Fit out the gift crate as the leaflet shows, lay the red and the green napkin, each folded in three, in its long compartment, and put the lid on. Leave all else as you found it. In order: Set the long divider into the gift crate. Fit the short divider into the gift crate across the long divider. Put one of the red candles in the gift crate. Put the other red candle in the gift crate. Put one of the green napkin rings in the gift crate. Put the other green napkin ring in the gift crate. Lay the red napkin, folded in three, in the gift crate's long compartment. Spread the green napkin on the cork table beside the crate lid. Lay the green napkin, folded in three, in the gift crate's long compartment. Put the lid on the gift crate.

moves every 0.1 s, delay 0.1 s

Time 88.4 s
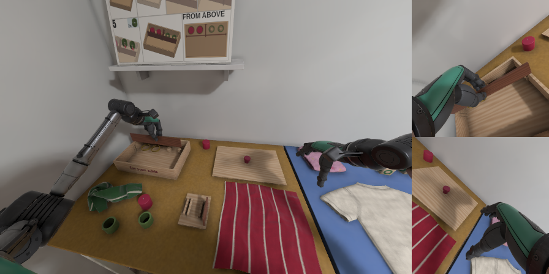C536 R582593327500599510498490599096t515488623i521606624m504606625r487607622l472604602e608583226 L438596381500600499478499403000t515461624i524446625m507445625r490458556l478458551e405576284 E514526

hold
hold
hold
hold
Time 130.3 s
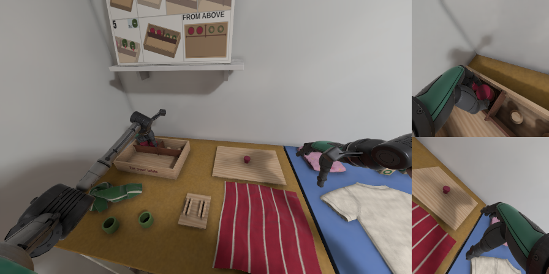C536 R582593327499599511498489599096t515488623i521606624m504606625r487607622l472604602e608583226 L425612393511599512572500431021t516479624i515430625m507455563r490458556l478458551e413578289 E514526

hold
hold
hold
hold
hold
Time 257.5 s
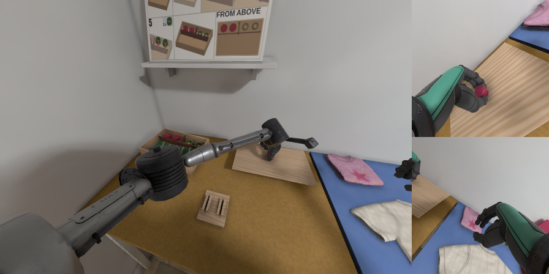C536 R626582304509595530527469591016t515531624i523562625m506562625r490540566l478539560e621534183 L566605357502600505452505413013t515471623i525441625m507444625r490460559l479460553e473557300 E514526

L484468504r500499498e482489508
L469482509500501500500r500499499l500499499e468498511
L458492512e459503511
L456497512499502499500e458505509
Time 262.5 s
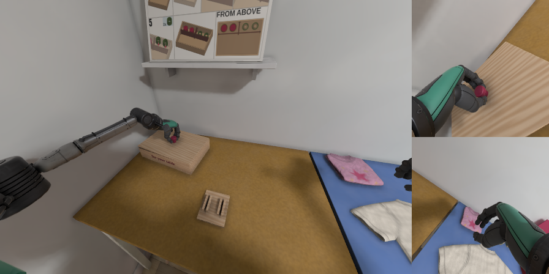C536 R626582304509595530527469591016t515531624i523562625m506562625r490540566l478539560e621534183 L456604387498599514444510418012t513470623i522441625m505445625r489457556l478458551e398556289 E514526

hold
L500502500
L500499499
L501498499500499500500
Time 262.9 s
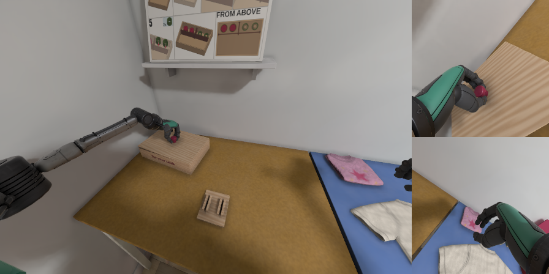C536 R626582304509595530527469591016t515531624i523562625m506562625r490540566l478539560e621534183 L456604387497599513444510418012t513470623i522441625m505445625r489457556l478458551e398556290 E514526

L501499498
L501502498
L500505499
L500504500
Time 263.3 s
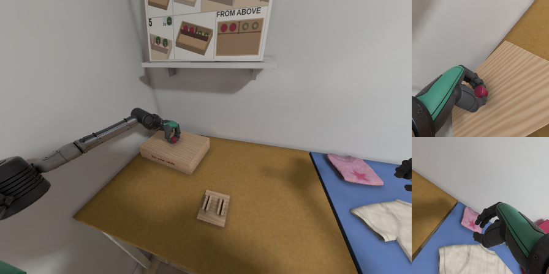C536 R626582304509595530527469591016t515531624i523562625m506562625r490540566l478539560e621534183 L457604386497599513445509417012t513470623i522442625m505444625r489457556l478458551e398556289 E514526

hold
hold
L500507500
L500510500
L500512499
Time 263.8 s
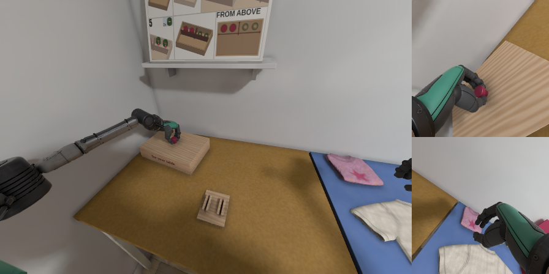C536 R626582304509595530527469591016t515531624i523562625m506562625r490540566l478539560e621534183 L457605387497599514445510417012t513470623i522441625m505444625r489457556l478458551e398557290 E514526

L499512500500500500500
L499508500
L499503500t505475491i499515494m501512493
L500502500
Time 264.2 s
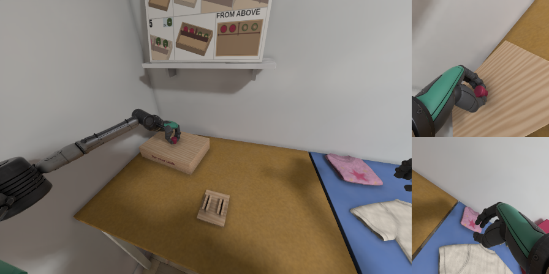C536 R626582304509595530527469591016t515531624i523562625m506562625r490540566l478539560e620534184 L457605387497599514445510417012t512470623i522441625m505444625r489457556l478458551e398557290 E514526

hold
hold
hold
L501503499t502481494i498511496m499510495
Lt501493499i499504499m499504499
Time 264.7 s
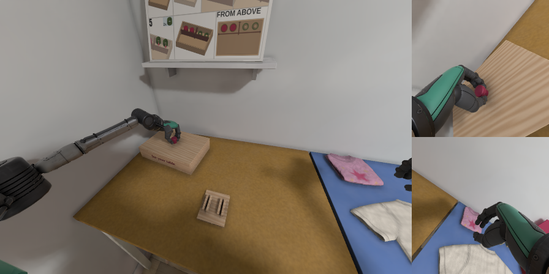C536 R626582304509595530527469591016t515531624i523562625m506562625r490540566l478539560e621534183 L457604387497599514445510417012t514470623i524441625m507443625r489457556l478458551e398557289 E514526

Lt500501500i500499500m500500499
Lt500502500i500499500m500499500
Lt500502500i500499500m500499499
Lt500503500i500498499m500498499
Lt500507501i500493500m500493500r500501501l500501501
Lt501515501i499486499m500483499r500501502l500500503
Lt502524501i500484500m500477499r500502506l500501503
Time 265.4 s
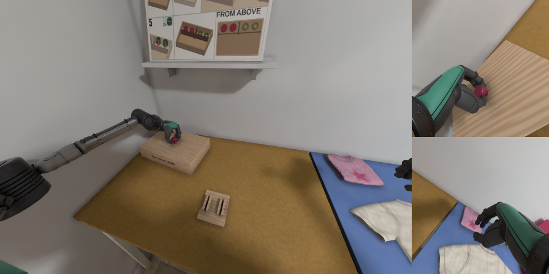C536 R626582304509595530527469591016t515531624i523562625m506562625r490540566l478539560e621534183 L457605386497599514445510417018t513471622i524437625m507439625r490457556l478459551e398557289 E514526

Lt503527501i500487500m500483500r500501504l501503504
Lt503525500m500493500r501503504l501502505
Lt503520499r501502503l500500503
Lt503514499m499501500r500501503l501499503
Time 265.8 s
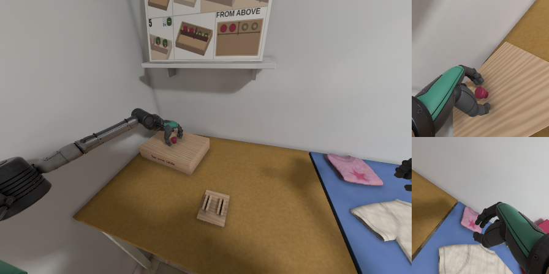C536 R626582304509595530527469591016t515531624i523562625m506562625r490540566l478539560e620534183 L457604387497599514445510417057t514491624i524420625m507418625r490460561l478461556e398556289 E514526

Lt504509500l501500502
Lt504505500r500500502
Lt502502500r500499502
Lt501500500
Lt500497500
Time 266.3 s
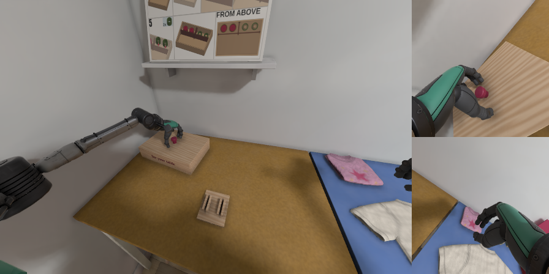C536 R626582304509595530527469591016t515531624i523562625m506562625r490540566l478539560e620534183 L457604387497599513445510417067t517501623i524419625m506419625r490461565l479461559e398556290 E514526

L498503500t500496501
L498493500t500494501
L500480500t499493501e496490499
L506470495501498499500t499493500
L513468488501496498500t499494500
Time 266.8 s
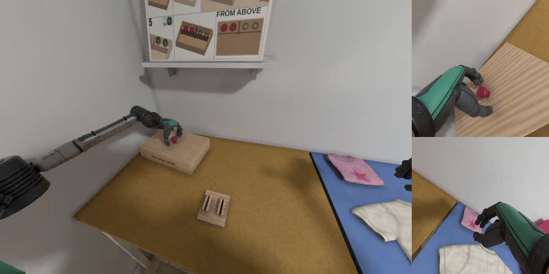C536 R626582304509595530527469591016t515531624i523562625m506562625r490540566l478539560e621534183 L457600386497599513445509417061t517495624i524419625m506419625r490460566l479461559e398555289 E514526

L525475479500494498500t499494500
L536482472500492497500t499496500
L542487467501490497500
L542487466501489496500
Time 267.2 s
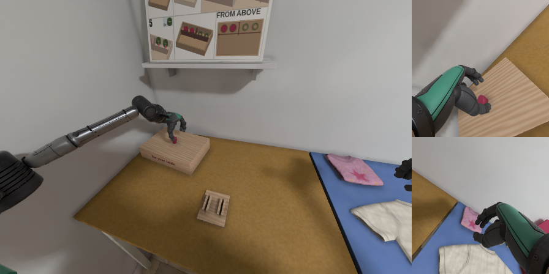C536 R626582304509595530527469591016t515531624i523562625m506562625r490540566l478539560e621534183 L467590379499599514452512413054t515488624i524419625m506419625r490460566l479461559e397552289 E514526

L542487466501489496500
L541487467500490496500
L539487469500491497500e518501513
L535488472500492497500e519500514
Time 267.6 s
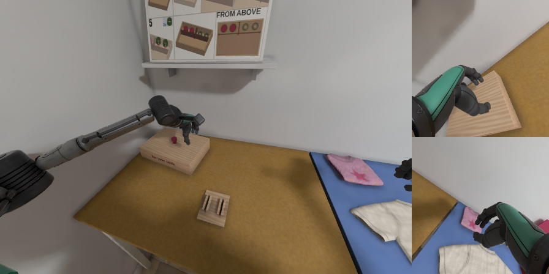C536 R626582304509595530527469591016t515531624i523562625m506562625r490540566l478539560e621534183 L484584364502599516467516407053t515488624i524419625m506419625r490460566l479461559e401554292 E514526

L526492479500494498500
L515496487500496499500
L507497495
hold
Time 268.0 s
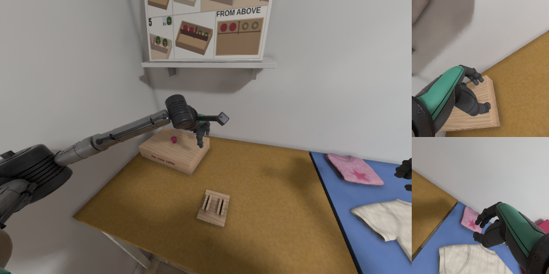C536 R626582304509595530527469591016t515531624i523562625m506562625r490540566l478539560e620534183 L495580355504598517476518404053t515488624i524419625m506419625r490460566l479461559e407554296 E514526

L500500500
hold
hold
hold
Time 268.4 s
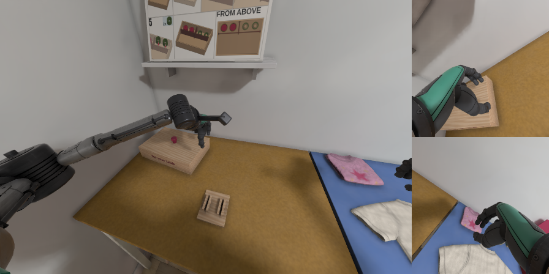C536 R626582304509595530527469591016t515531624i523562625m506562625r490540566l478539560e621534183 L496580355504598517477518404053t515488624i524419625m506419625r490460566l479461559e408554296 E514526

hold
hold
hold
hold
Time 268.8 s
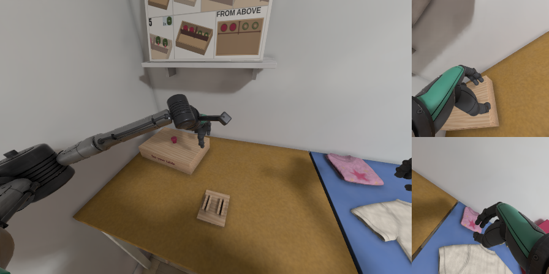C536 R626582304509595530527469591016t515531624i523562625m506562625r490540566l478539560e621534183 L496580355504598517477517404053t515488624i524419625m506419625r490460566l479461559e407554296 E514526

done
